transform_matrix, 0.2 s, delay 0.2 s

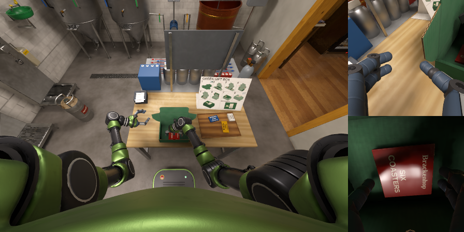R 447 -2 28, 0 0 -100, 0 -100 0, 106, tips 0 -62 145, 12 61 147, -12 61 147. L 548 214 173, 65 -64 -41, -76 -55 -34, 46, tips 0 32 146, 12 -31 147, -12 -31 146. Base. Camera 100 1 947, 50 0 -87, -1 -100 0
right matrix: 1.000 0.003 -0.004 0.447 0.003 -1.000 -0.001 -0.002 -0.004 0.001 -1.000 0.028; gripper: 0.106; thumb: 0.000 -0.062 0.145; index: 0.012 0.061 0.147; middle: -0.012 0.061 0.147
left matrix: 0.011 -0.761 0.649 0.548 -0.532 -0.554 -0.640 0.214 0.847 -0.338 -0.411 0.173; gripper: 0.046; thumb: 0.000 0.032 0.146; index: 0.012 -0.031 0.147; middle: -0.012 -0.031 0.146
base: 0.000 0.000 0.000

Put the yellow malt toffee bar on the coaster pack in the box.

right matrix: 1.000 0.004 -0.004 0.448 0.004 -1.000 -0.002 -0.010 -0.004 0.002 -1.000 0.089; gripper: 0.107; thumb: 0.000 -0.063 0.145; middle: -0.012 0.062 0.147
left matrix: 0.012 -0.761 0.649 0.548 -0.533 -0.554 -0.640 0.213 0.846 -0.338 -0.412 0.173; index: 0.012 -0.031 0.146; middle: -0.012 -0.032 0.146
